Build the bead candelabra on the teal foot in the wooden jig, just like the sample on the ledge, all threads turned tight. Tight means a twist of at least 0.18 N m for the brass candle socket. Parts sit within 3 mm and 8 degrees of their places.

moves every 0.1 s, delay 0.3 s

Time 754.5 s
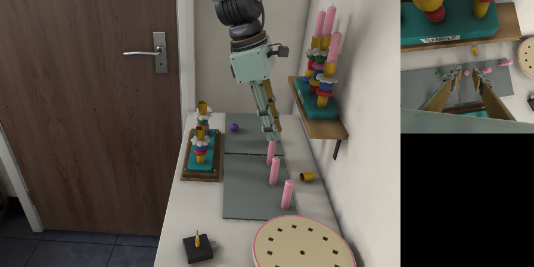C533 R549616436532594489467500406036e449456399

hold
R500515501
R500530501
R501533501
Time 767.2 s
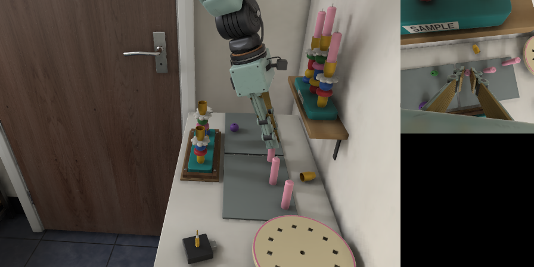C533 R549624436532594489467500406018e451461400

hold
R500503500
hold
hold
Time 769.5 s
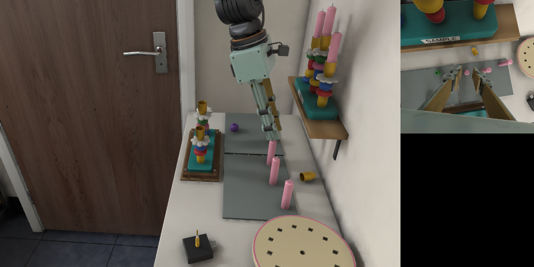C533 R549616436532594489467500406036e449456399

R500515500
R501529500
R501533500
R500523499
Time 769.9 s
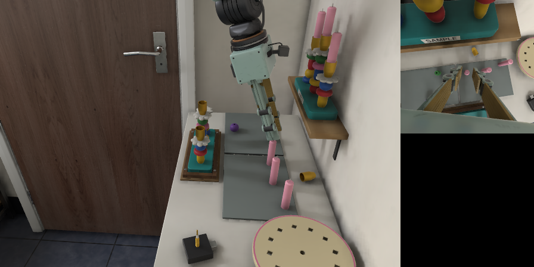C533 R549617436532594489467500406036e449458399

R500510500
hold
hold
R499499500500500500478
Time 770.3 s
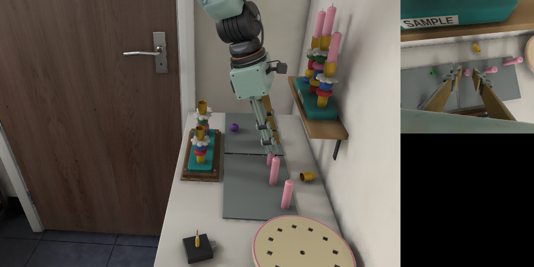C533 R550628436532594488467500406036e453464401

hold
hold
hold
hold
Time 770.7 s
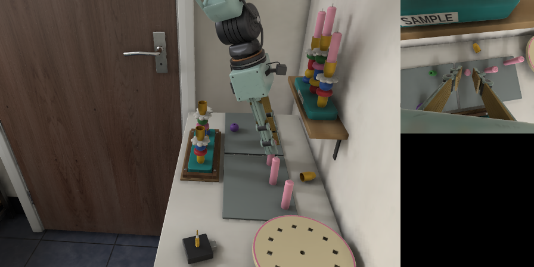C533 R549628436532594488467500406031e453464401

hold
R500501500500500500493
R500501500500500500504
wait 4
R500493500
R500487500
hold
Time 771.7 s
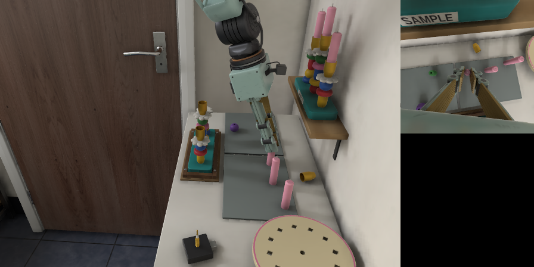C533 R549628436532594488467500406018e453464401

R500502500
R501509500
R500509500
R500506500
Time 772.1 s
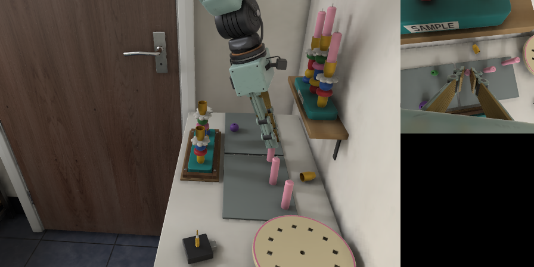C533 R549625436532594488467500406018e452462401

hold
hold
R500500500500500500511
hold
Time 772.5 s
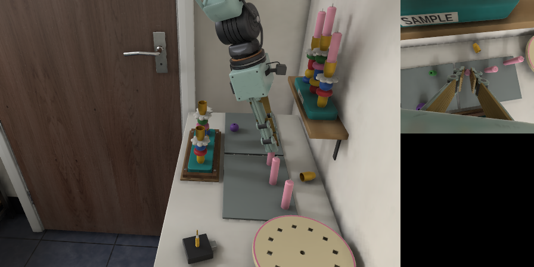C533 R549628436532594488467500406018e453464401

hold
hold
hold
hold
hold
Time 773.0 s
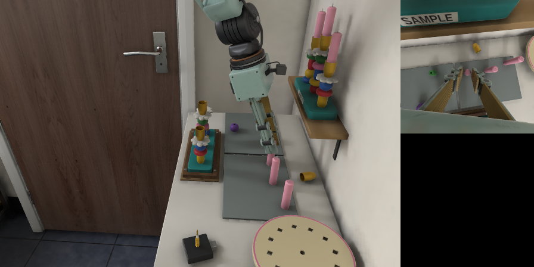C533 R549628436532594488467500406030e453464401

hold
hold
hold
hold
hold
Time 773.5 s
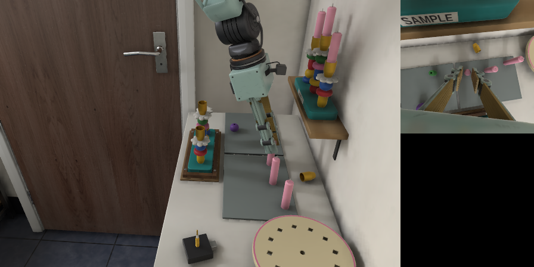C533 R549628436532594488467500406030e453464401

R500483500
R500468500500500500506
R499467500
R500481500
R500493500
hold
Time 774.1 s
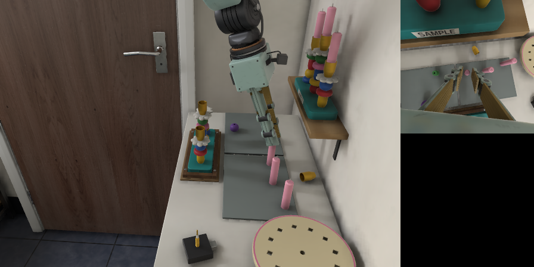C533 R549617436533594489467500406030e449457399

hold
hold
hold
hold
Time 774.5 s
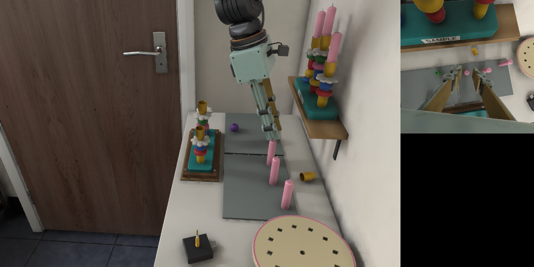C533 R549616436532594488467500406036e449456399

R501515500
R501530500
R501533500
R500522499
R500509500
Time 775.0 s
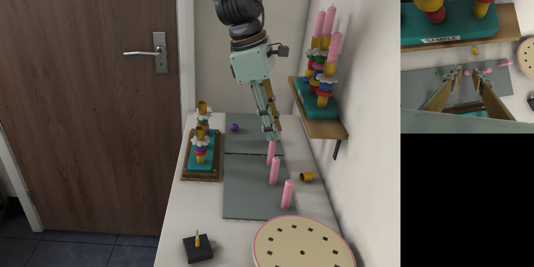C533 R549620436532594488467500406036e451460400

hold
hold
R500500500500500500478
R500501500
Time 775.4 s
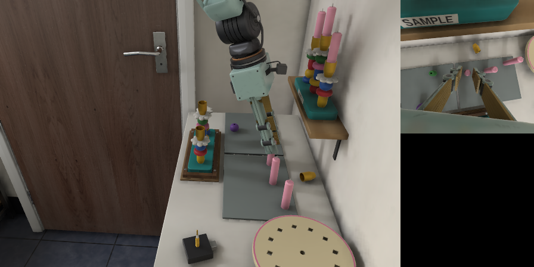C533 R550628436532594488467500406036e453464401

hold
hold
hold
hold
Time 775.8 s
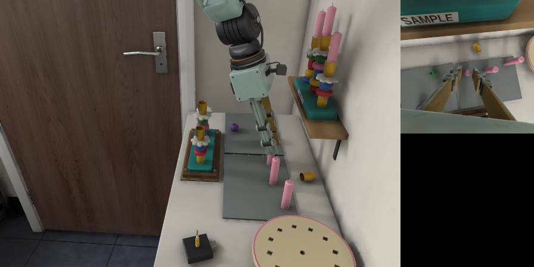C533 R549628436532594488467500406028e453464401

hold
R500500500500500500493
R500500500500500500504
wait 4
R500491500
R500484500
R499490500
R500504500
